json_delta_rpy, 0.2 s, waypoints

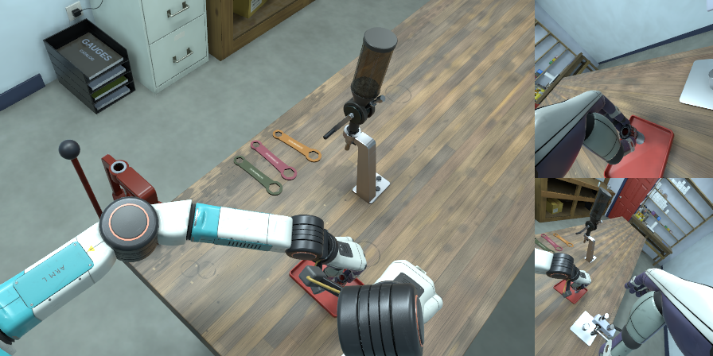R 520 -233 437, 0 0 -100, 100 0 0, 93, tips 15 -10 122, 21 103 119, 4 105 123, -13 105 119, -28 101 98. L 689 -117 79, 0 0 -100, -81 58 0, 19, tips 16 -30 122, 20 -64 123, 4 -63 122, -13 -59 120, -28 -60 108. Camera 205 -257 1085, 46 36 -81, 68 -73 6

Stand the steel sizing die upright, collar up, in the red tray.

{"right": {"position": {"x": -0.2, "y": 0.3, "z": 0.2}}, "left": {"position": {"x": -0.5, "y": 0.0, "z": -5.6}, "grip": 0.04, "thumb": {"thumb_x": 1.8, "thumb_y": -19.0, "thumb_z": -7.0}, "index": {"index_x": 0.5, "index_y": 15.0, "index_z": -3.9}, "middle": {"middle_x": 0.3, "middle_y": 3.0, "middle_z": -1.0}, "ring": {"ring_x": 0.0, "ring_y": -0.8, "ring_z": 0.0}, "little": {"little_x": 0.1, "little_y": 0.0, "little_z": 0.0}}}
